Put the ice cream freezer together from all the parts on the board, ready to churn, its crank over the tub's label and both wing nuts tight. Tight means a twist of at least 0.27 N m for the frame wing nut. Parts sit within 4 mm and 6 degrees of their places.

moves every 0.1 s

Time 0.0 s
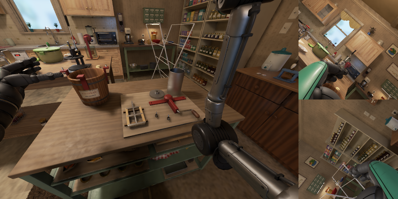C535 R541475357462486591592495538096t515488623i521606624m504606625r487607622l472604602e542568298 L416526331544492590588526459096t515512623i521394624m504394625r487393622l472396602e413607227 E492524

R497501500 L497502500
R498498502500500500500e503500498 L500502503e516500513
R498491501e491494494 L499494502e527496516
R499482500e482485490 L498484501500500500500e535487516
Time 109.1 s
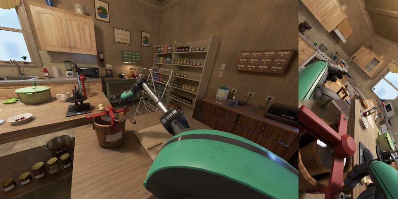C520 R464580423493593535402500480047t515516624i523577625m507578625r490540566l479539559e528561348 L359535237456491589586526545096t515512623i521394624m504394625r487393622l472396602e452615196 E440518

R499512502502484501500
hold
hold
Ri501500500
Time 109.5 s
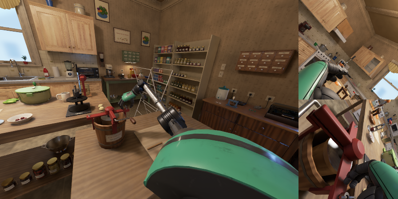C520 R464582423487593535406499466047t515516624i523577625m507578625r490540566l479539559e526561348 L359535237456491589586526545096t515512623i521394624m504394625r487393622l472396602e452615196 E440518

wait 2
R498501502t500506500i500495500m500495500
R497501502t500511500i500489500m500489500
Rt500512500i500488500m500488500
R497501502499503499500t500511500i500488500m499488500
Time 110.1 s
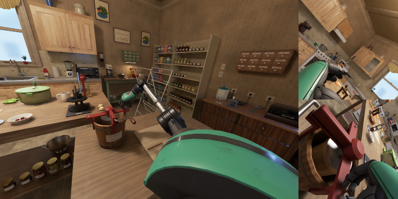C520 R463582423487593535406500466028t515525624i524568625m507568625r490540566l479539559e526561348 L359535237456491589586526545096t515512623i521394624m504394625r487393622l472396602e452615196 E440518

R497501503495522499500t500510500i500495500m499495500
R495501503491542499500t500504500i500495500m500495500e526503499
R494500503486553500500t500501499i500499500m500499500e521500499
R494500505482554503500t501505498i499497499m500496498r500500498l500501498
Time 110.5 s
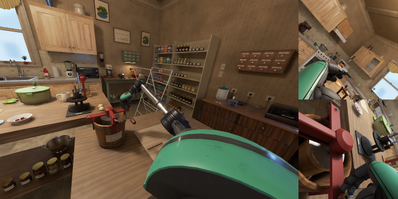C520 R463582423504596526401500514018t514529625i524561626m506563626r490540566l479539559e530562348 L359535237456491589586526545096t515512623i521394624m504394625r487393622l472396602e452615196 E440518

R496501506482554508500t502508497r500500497l501500497
R498501506485555510500t502510497i499496499m500494498l501501497
R499501505490556509500m500496499r500500497l501501498
R498502505494557507500r500500497l500500498
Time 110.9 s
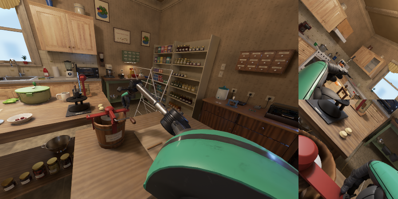C520 R463582424502600501440500580014t515530624i523557624m507561625r491540562l479540556e529563347 L359535237456491589586526545096t515512623i521394624m504394625r487393622l472396602e452615196 E440518

R499501504497557508500t502509498l500500498
R499501503498556510500r499500497l500500498
R501502502500555514500l500501498
R502502501503555517500t503508498r500501497l500501498
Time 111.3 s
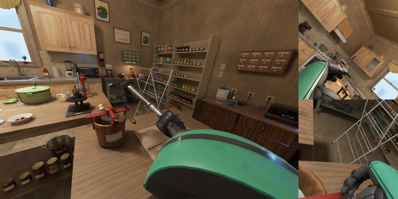C520 R463582424487599502515500599012t513531624i523556624m507560625r490540559l479540553e524565347 L359535237456491589586526545096t515512623i521394624m504394625r487393622l472396602e452615196 E440518

R502502500506555517500r500501498l500501498e489504498
R501502499508555514500m499497499
R499503499507556509500r500501499l500501499
R498503499505554504500t504507498
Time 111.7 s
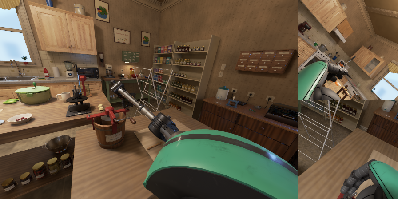C520 R463582425479594528580501560012t514532624i523556624m506560625r490541557l478541552e513567345 L359535237456491589586526545096t515512623i521394624m504394625r487393622l472396602e452615196 E440518

R497502499503535501500t503508498m500496499r500501499
R497502500501514500500
hold
R499502502499501500500t502505499i500498499m500494498r499501499
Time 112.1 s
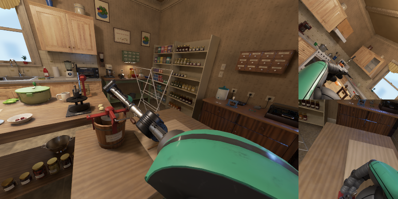C520 R464582424487592536595500532011t515533623i523557624m506561625r490542556l478542551e503564343 L359536237456491589586526545096t515512623i521394624m504394625r487393622l472396602e452615196 E440518

hold
hold
hold
hold
R498502501
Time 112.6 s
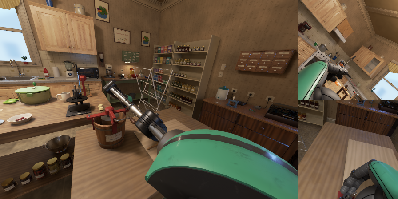C520 R464582424488593536595500532011t516532624i523556624m506561625r490543556l478542551e502564343 L359536237456491589586526545096t515512623i521394624m504394625r487393622l472396602e452615196 E440518

hold
hold
R499502500500498500500t500503499i500499500m500498499
R500501499500494500500t499500500i500499500m500499500
